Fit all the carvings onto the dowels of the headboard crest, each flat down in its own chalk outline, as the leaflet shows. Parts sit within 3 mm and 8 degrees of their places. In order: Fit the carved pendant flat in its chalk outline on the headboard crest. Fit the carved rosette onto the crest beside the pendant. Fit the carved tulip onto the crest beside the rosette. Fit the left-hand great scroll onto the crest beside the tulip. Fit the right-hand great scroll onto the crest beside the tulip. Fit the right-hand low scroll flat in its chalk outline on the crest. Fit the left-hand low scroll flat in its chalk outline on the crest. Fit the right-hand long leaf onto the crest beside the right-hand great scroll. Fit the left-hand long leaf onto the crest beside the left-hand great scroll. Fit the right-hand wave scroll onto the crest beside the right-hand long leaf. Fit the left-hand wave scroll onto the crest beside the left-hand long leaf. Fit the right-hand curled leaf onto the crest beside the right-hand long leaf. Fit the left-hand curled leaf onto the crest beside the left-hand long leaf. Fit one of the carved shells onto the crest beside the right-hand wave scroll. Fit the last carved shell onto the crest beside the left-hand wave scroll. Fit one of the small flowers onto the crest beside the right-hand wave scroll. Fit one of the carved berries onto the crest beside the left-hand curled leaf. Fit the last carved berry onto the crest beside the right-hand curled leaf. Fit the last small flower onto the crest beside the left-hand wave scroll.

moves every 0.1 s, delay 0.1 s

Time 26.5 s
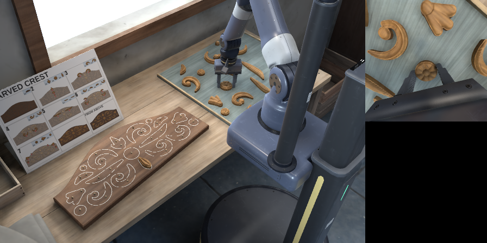C545 R548783588500600500400500495054e558643564

R501500499500500500490
R501499499500500500490
R501499499500500500490
R500500500
R500500500
hold
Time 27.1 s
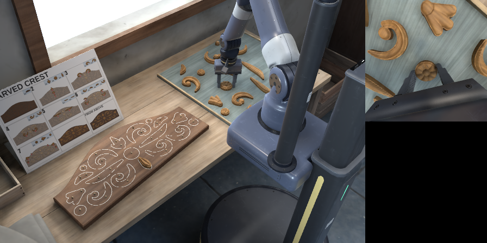C545 R548783588500600500400500495054e558643564

hold
R501492499
R501484499
R500475499
R497471496
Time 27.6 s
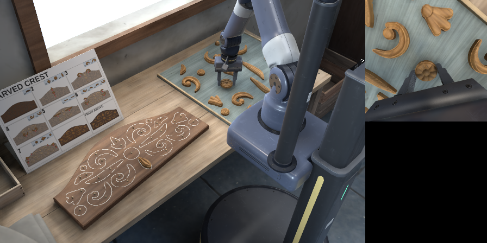C545 R548776588500600500400500495054e560638561

R488473486500498500500
R478481475500496500500
R467490464500495500500
R459497456500494500500
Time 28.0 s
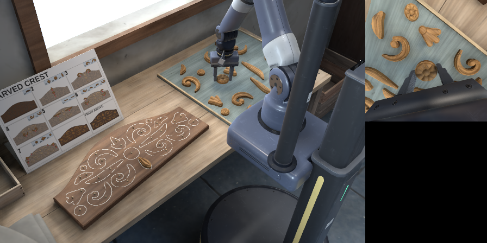C545 R538768578500600500400501490054e555631550

R456500453499493500500
R455500451499493501500
R456499452500494501500
R455499452500494501500
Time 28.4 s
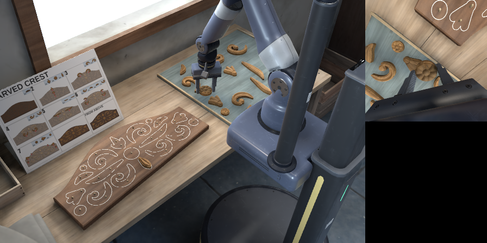C545 R519768557501600500402501480054e542630537

R455500451499493501500
R456500452499493500500
R456500453500494500500
R454500452500494501500
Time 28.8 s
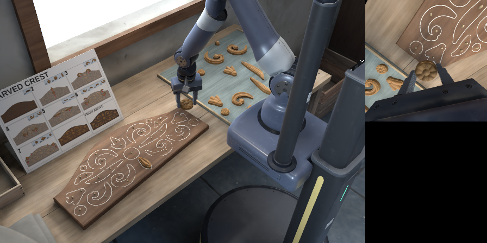C545 R500768536501600501404501470054e530631522

R456499452499493501500
R456499452499493501500
R455499452499494500500
R455500452499494500500
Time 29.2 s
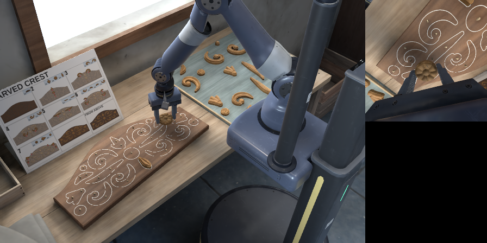C545 R481768514501600500408501461054e522635508

R456502453499493501500
R457504454500493501500
R461507458500494501500
R466509464499495501500
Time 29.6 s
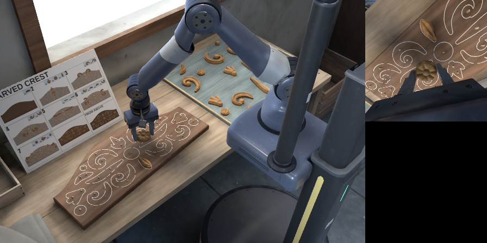C545 R462770494500600500412501452054e514643495

R479508477499497500500
R489506488
hold
R500500500500500501500
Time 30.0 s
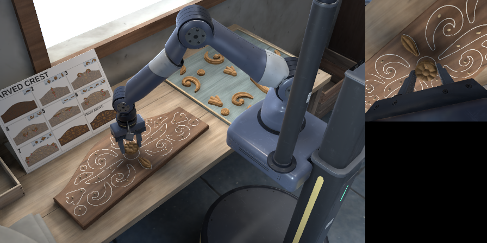C545 R456773487501600500414500450054e510649492

hold
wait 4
R502499501
hold
hold
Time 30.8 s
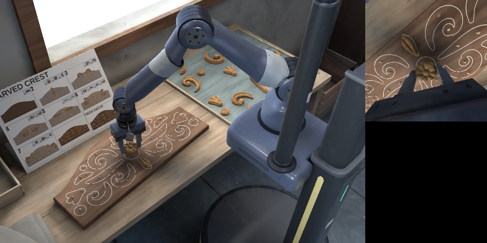C545 R456773487500600500414500450054e510648492

hold
R501500500
R500503500
R500505500
R501505499
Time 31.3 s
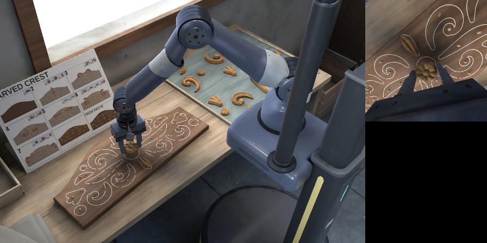C545 R456774487500600500414500450054e510650492

R501504499
R501504500
R501504501
R501505501
